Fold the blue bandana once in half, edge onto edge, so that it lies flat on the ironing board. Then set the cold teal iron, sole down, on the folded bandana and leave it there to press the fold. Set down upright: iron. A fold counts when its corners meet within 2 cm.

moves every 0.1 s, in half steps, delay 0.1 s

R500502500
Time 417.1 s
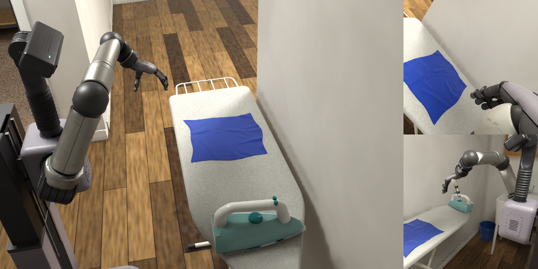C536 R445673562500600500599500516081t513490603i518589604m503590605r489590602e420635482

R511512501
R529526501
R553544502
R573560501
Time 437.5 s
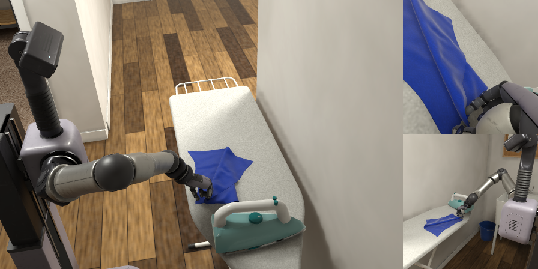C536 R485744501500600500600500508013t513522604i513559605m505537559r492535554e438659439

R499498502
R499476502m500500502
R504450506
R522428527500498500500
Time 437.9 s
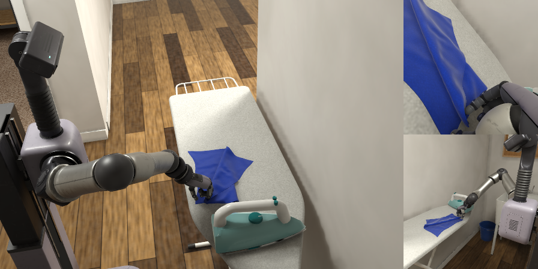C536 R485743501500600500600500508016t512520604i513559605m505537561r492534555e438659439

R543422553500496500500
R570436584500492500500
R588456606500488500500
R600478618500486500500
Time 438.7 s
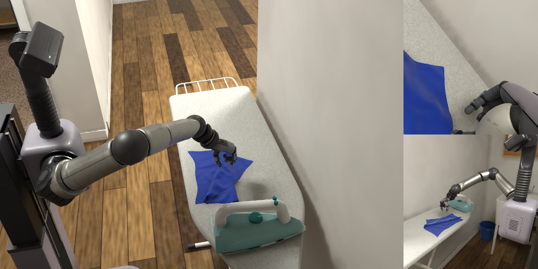C536 R508728527499600499598501518016t512519604i513559605m505536562r492534555e446659463

R580542595501492498500
R562548573
R543548553501496498500
R525536530
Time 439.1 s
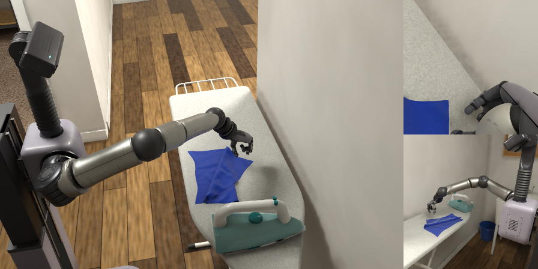C536 R522734544499600500597501523016t512519604i513559605m505536562r492534555e452673481

hold
hold
hold
hold
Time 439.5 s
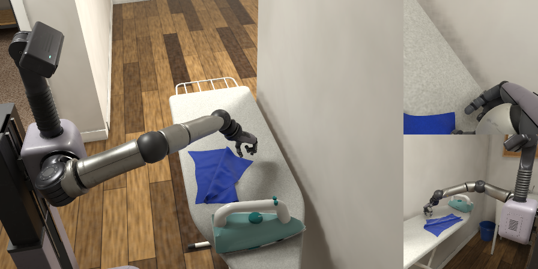C536 R525738547500600500597500524016t512519604i513559605m505536562r492534555e453679486

R500510500
R500520500500498500500
R500532500500494500500
R500538500500492500500
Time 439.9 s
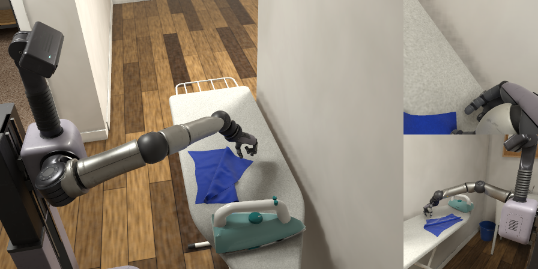C536 R525740547500600500597500525016t512519604i513559605m505536562r492534555e453679486

R501538498
R500534500500494500500
R500528500
R500522500500496500500
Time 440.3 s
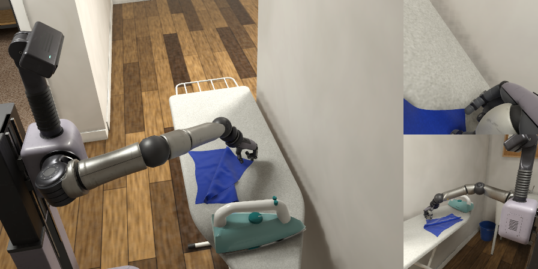C536 R525745547500600500596500529016t512519604i513559605m505536562r492534555e454682486

R500514500
Rt500501500
Rt500506499i500496499m500500499r500500499
Rt501510498i501491498m500500497r500500497
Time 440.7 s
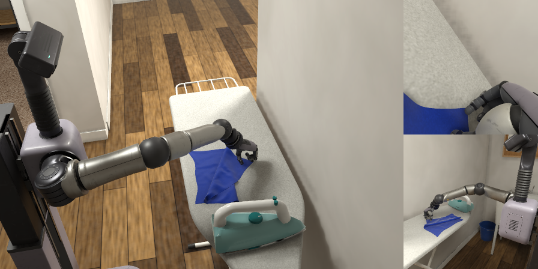C536 R525746547500600500595500530016t512519604i513559605m505536562r492534555e454683486

Rt501512498i501490498
Rm500500497
Rm500500497r500500498
Rt500505499i500499500r500500498
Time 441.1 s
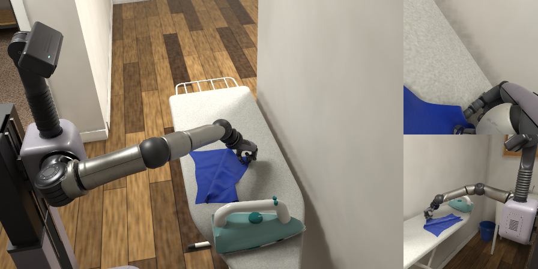C536 R525747547500600500595500530004t513526603i514549603m505536559r492534552e454683486

R498508499t501507499i501497500m500500497r500500498
R494508499t501507498i501496499r500500498
R490506497t501507498m500500497r500500498
R488506496t501507498i500497499r500501498
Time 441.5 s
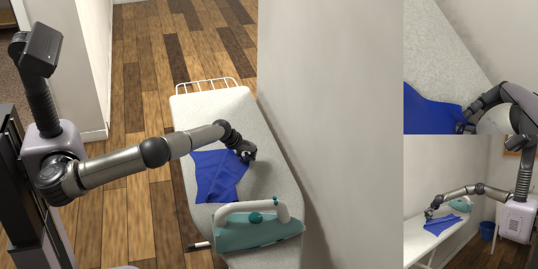C536 R524747547500600500595500530000t513530602i515546603m505536555r492534550e454683486

R488506496m500501498r500501498
R486506497
R486506497t500503500i500497500m500501499r500501499
R484508497
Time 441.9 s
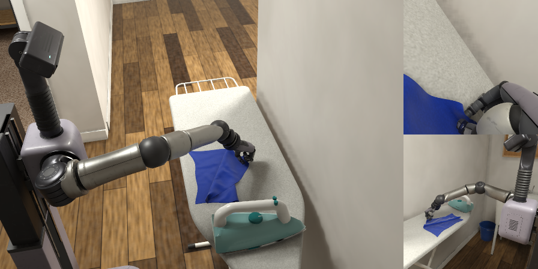C536 R523747547500600500595500530000t513534602i514547603m505537553r492535548e454681484

R485508495i500496499r500501499
R485508495t501504499i501494499
hold
R492510498i501494498
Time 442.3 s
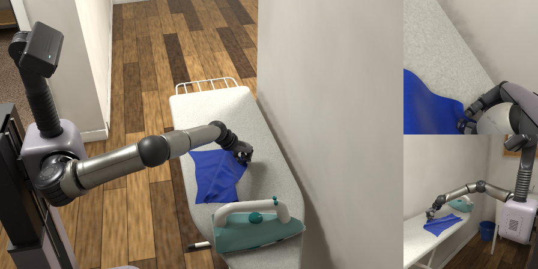C536 R521747546500600500595499530000t513534602i514547604m505538553r492536547e454679483

R494510499t500505499i501493498
hold
hold
Rt500506498i501492497
hold
Rt501506498
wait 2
R498500499
R496500500
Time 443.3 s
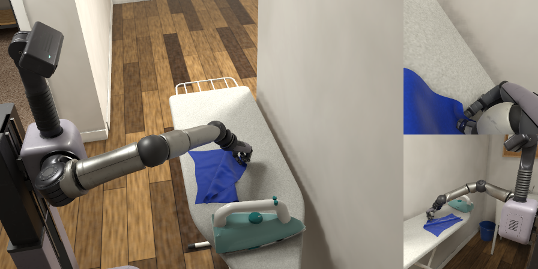C536 R521747546500600500595499530000t513535603i514547604m505538553r492536547e454679482

R496496500
R497490501
R497482501
R497476501
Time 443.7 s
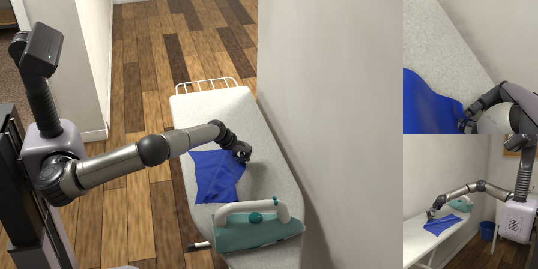C536 R520746546500600500595500530000t513534603i514546604m505538553r492536547e454678482

R487472498500508504500
R477468497502518510500
R457460497501530516500
R440454499502540523500
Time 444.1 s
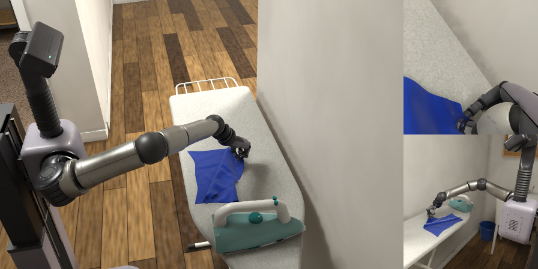C536 R518741545497600501597503524000t513534603i514546604m505538553r492536547e453675481

R418450504502548528500
R402452509503554530500
R390468519502558532500
R385488530501558534500
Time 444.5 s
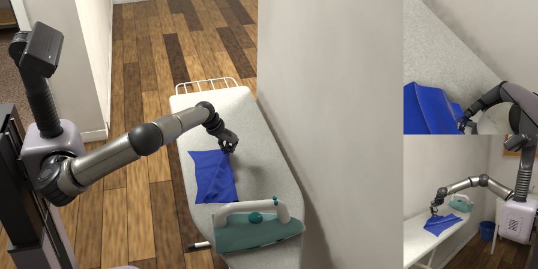C536 R504733546483598505598518498000t513534603i514546604m505538553r492536547e450668481

R389514539501558534500
R399534542500554531500
R418548540499542524500
R434554534501530516500
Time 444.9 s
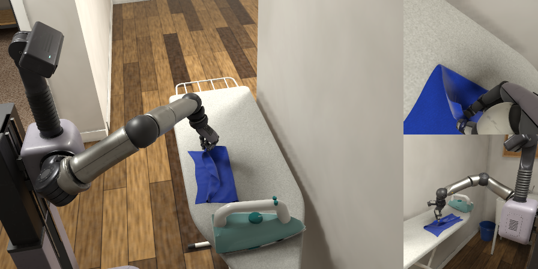C536 R486734553468594514588535468000t513534603i514546604m505538553r492536547e448665486

R451550527502518510500
R466542519501512507500
R479528510
hold
